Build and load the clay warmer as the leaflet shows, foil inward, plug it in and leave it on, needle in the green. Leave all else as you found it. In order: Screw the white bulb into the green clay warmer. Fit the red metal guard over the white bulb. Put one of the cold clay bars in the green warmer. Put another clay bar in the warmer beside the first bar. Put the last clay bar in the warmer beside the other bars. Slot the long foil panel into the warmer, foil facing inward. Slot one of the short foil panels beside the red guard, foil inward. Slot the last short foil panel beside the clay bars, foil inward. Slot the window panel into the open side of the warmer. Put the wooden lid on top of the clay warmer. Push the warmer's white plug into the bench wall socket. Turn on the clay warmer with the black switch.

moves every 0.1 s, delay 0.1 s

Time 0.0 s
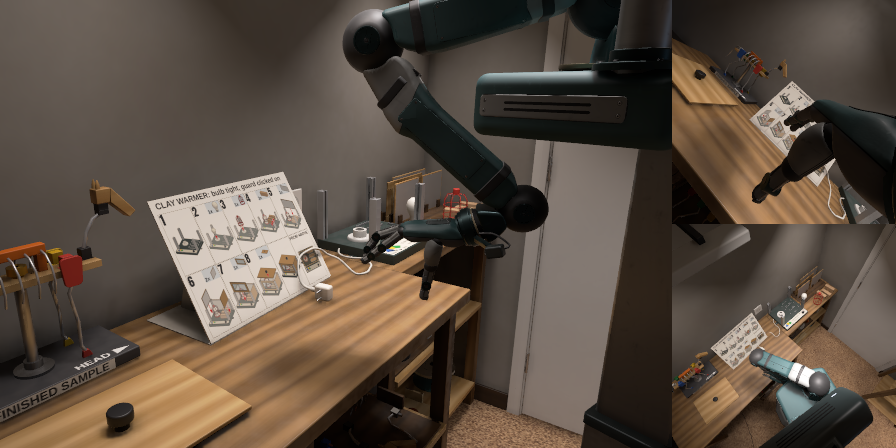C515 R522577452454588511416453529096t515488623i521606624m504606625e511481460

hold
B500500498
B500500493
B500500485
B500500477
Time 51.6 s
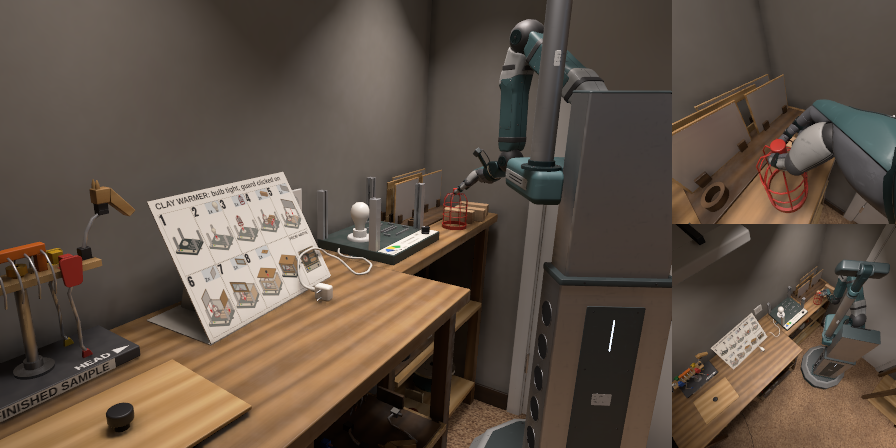C515 R602585672429567524533500594007t515532624i515565625m506543573e634464628

R500491500m500500497
R500481499i505472488m500500497
R497468498500499500500t504529488m500500497
R494457496500498500500m500500497
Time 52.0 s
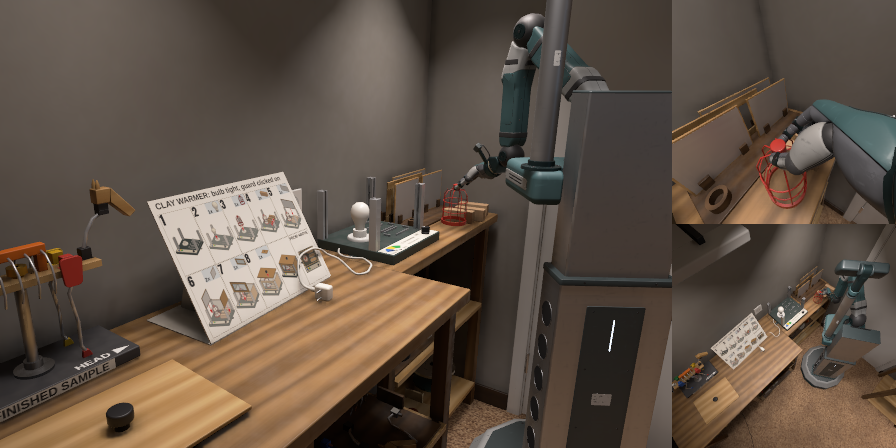C515 R601577672429567524532500595006t514533624i518565625m507544569e636457622

R491450493500497500500
R488446492500496500500i502471488m500500497
R487445491500496500500
R486446490500496500500t507528488m500500497
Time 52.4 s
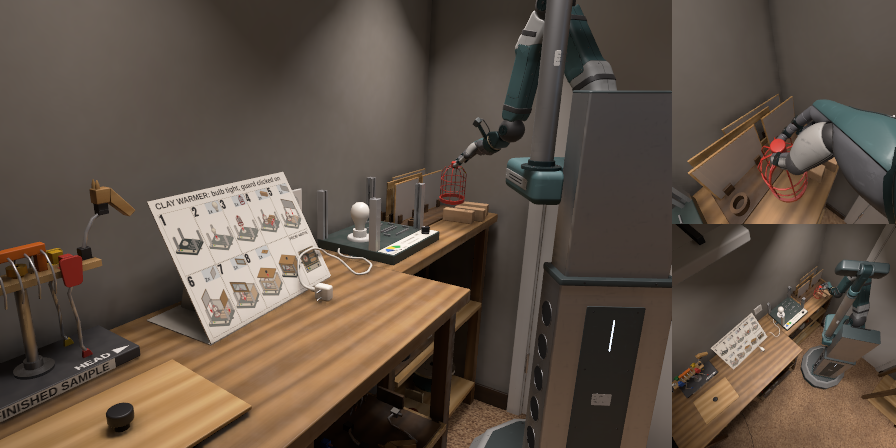C515 R597555669428567521528500596006t513533624i517565625m507544566e645441600

R482449488500495500500
R475453484500493500500
R467464479500491500500m500501498
R460474474500489500500
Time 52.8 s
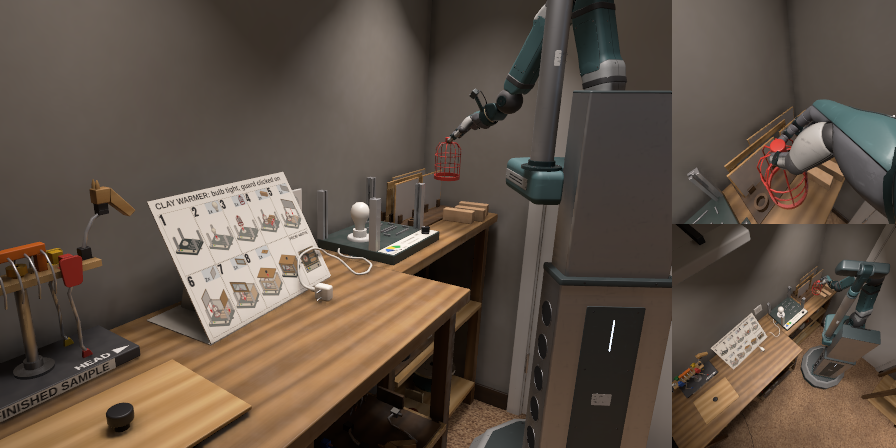C515 R588536662427567514518500598006t515533624i516565625m507544564e653434581

R455486472500487500500
R453494469500487501500
R452499468500487501500
R451500468500487500500
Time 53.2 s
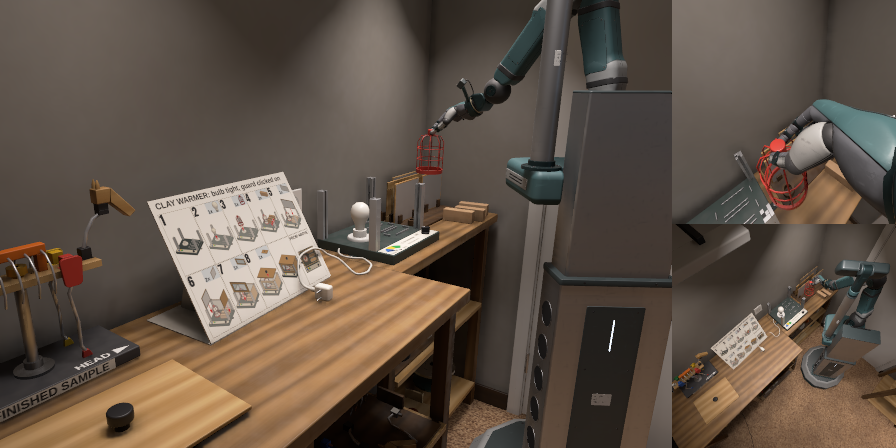C515 R569532650425567500500500600007t515533624i516564625m507545562e652434579

R451501468500487500500
R451501467500487500500
R451501467500488501500
R452501467500488501500
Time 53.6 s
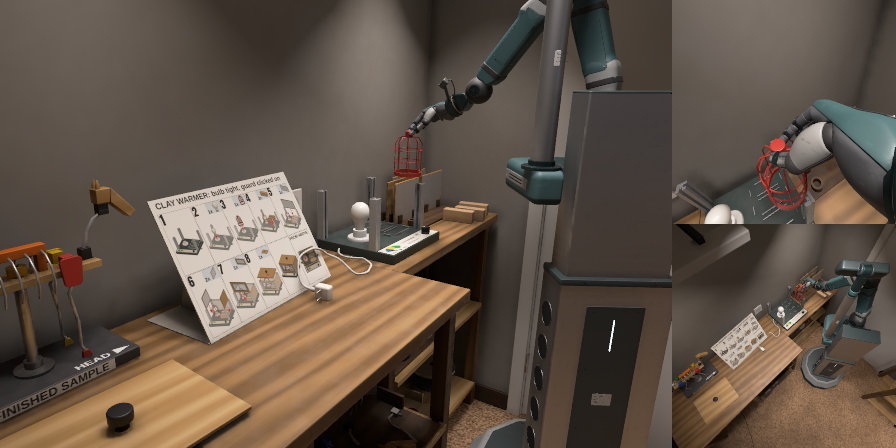C515 R549532637427567487482500598007t515533624i516564625m507545562e644435581

R452501467500489500500
R452501467499489500500
R455505469499490501500
R460509472500492501500
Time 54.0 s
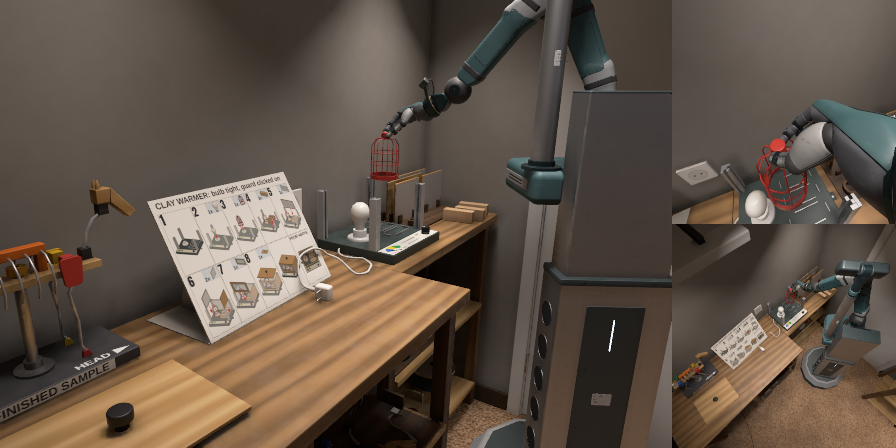C515 R530533624430567476468500595007t516533624i516564625m507545562e635438582

R468515478500493501500
R475519482500495500500
R481521486500496500500
R484520489500497501500
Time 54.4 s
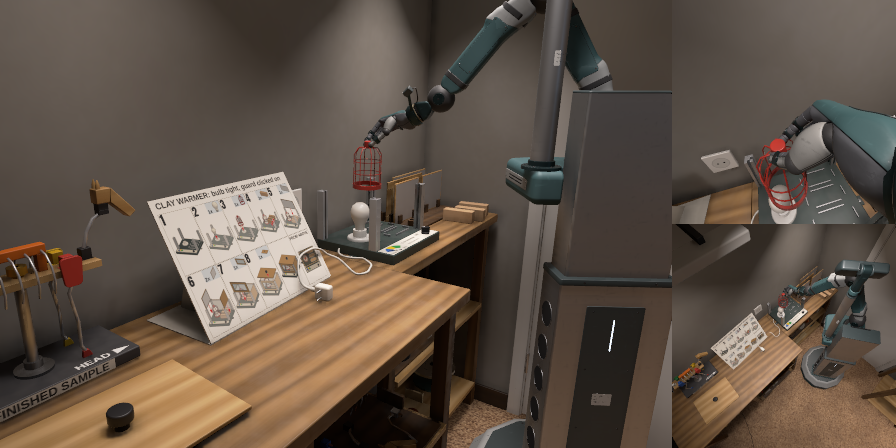C515 R519540616432567470460500592007t516533624i516565625m507545562e624443583

R489516492
R492511494500499500500
R497505497500499500500
hold
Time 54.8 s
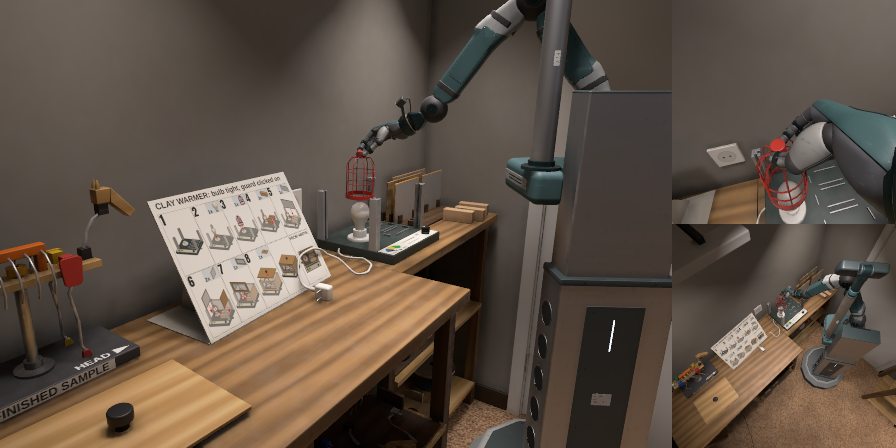C515 R515545613432567469458500591007t516533624i516565625m507545562e619446584

hold
hold
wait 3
R500507500499500499500
R500516500498501498500
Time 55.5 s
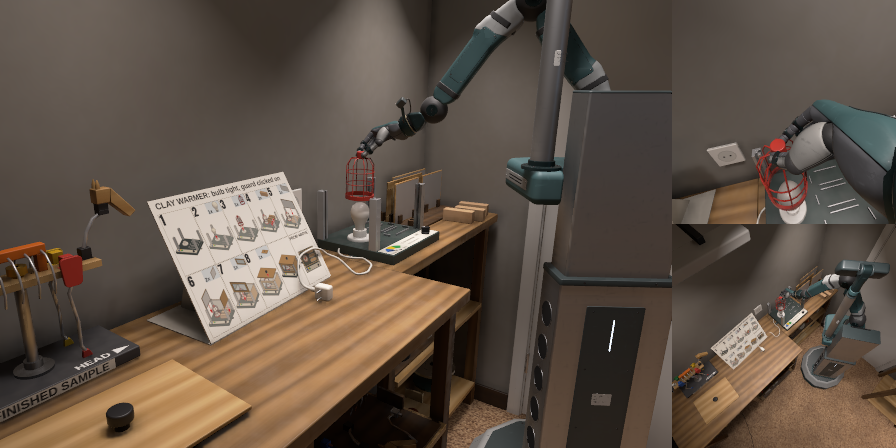C515 R515546613433567468458501591007t516533624i516565625m507545562e619446584

R500524500
R500529500
R501531500
R501531500
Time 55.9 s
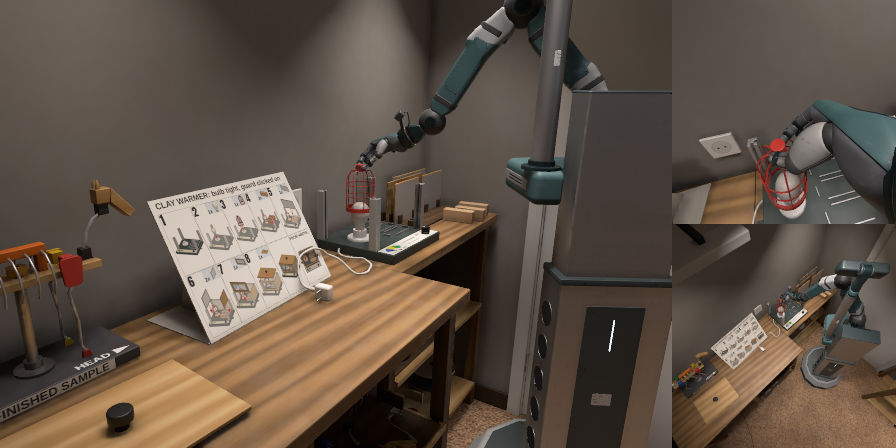C515 R515558613433567468459503591007t516533624i516565625m507545562e612452587

R501529500
R500526500
R500522501
R501517501
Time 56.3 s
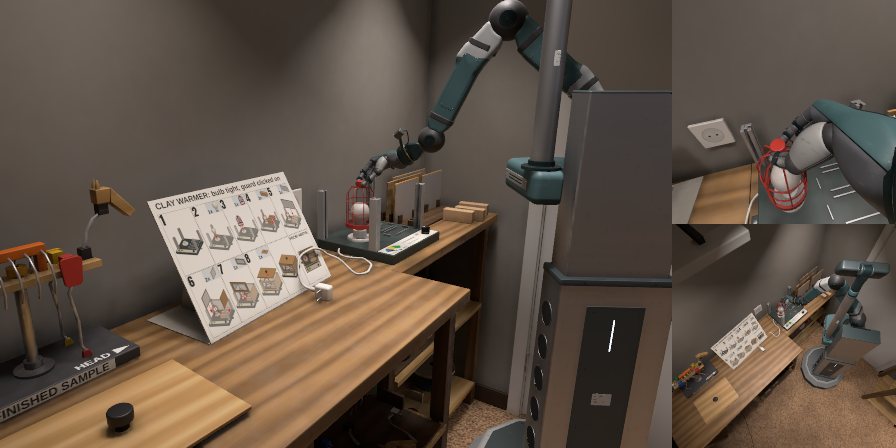C515 R515569613433567468459503591007t516533624i516565625m507545562e605459589

R501512500
R501507500
R501504500
hold
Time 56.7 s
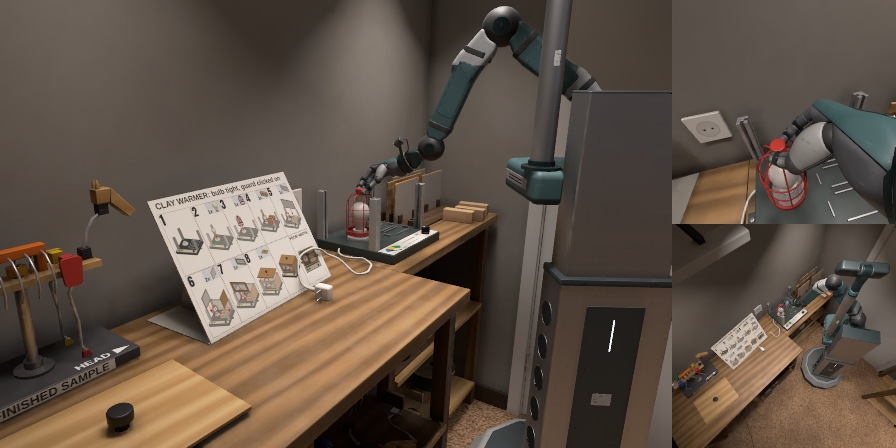C515 R515573613433567468459503591007t516533624i516565625m507545562e603461590

hold
R500499500
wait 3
R500502500
R501505500501499500500
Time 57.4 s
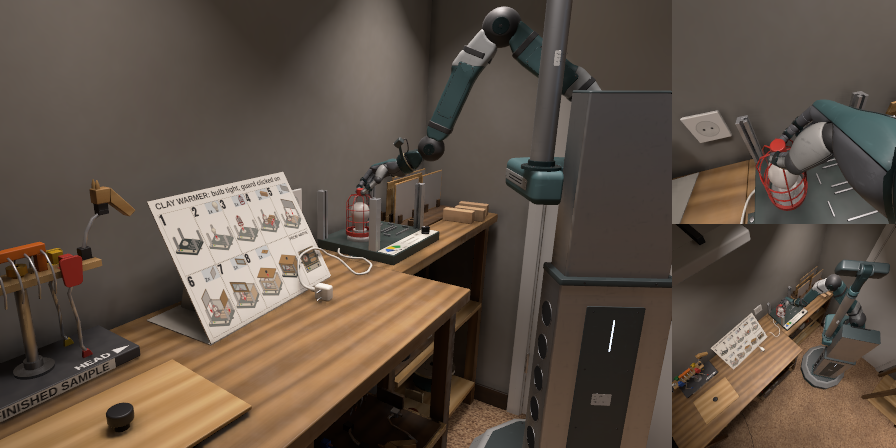C515 R515573613433567468459503591007t516533624i516565625m507545562e602461590

R501508500
R501509500
R500509500500500500500
R500509500
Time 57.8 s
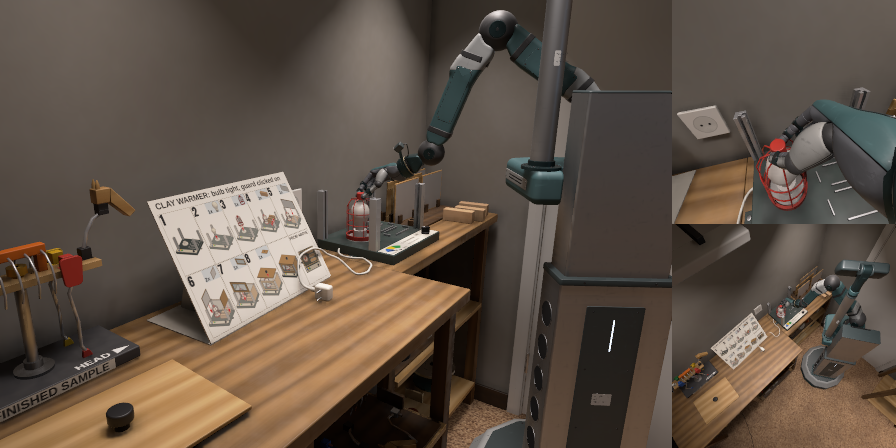C515 R516577613434568468458502591007t516533624i516565625m507545562e600464591

R500509500
R501511500
R501513500
R501513501t501529487
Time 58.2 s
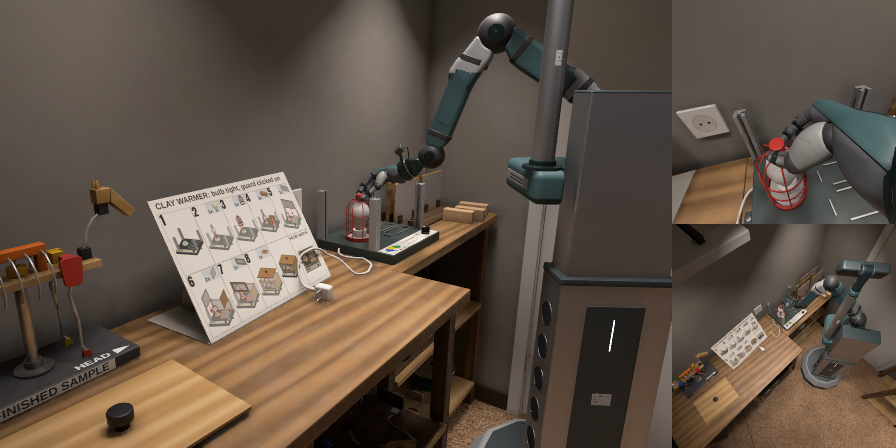C515 R515578613433567468458501591007t519533624i517565625m507545562e599465592

R501512501
R499512501
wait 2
R499507501
R499502501
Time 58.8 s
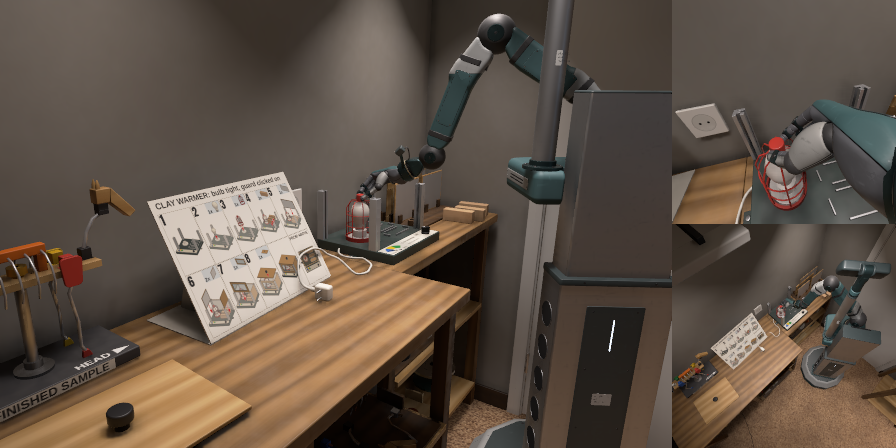C515 R516578613433567468458501591007t519533624i517565625m507545562e599465592

R499497501
R500493500
R500493500
hold
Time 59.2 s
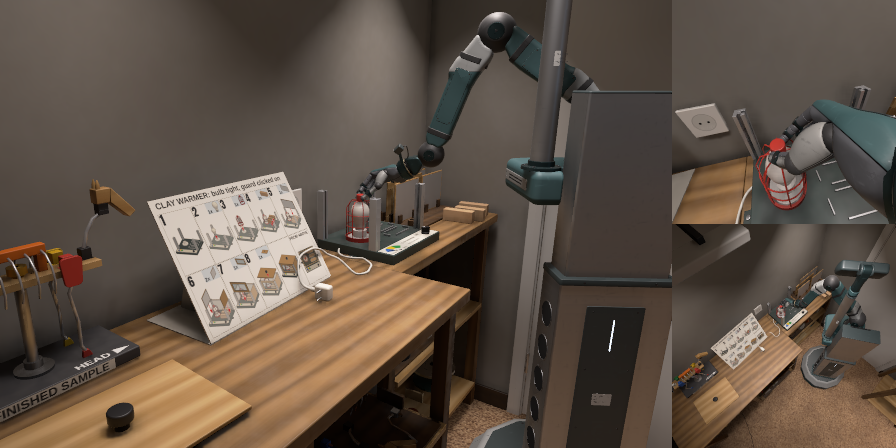C515 R516577613434568468458502591007t515533624i515565625m507545562e601464591

hold
R501495500
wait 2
R501494500t503516495i503485495
Rt500501500i500500501
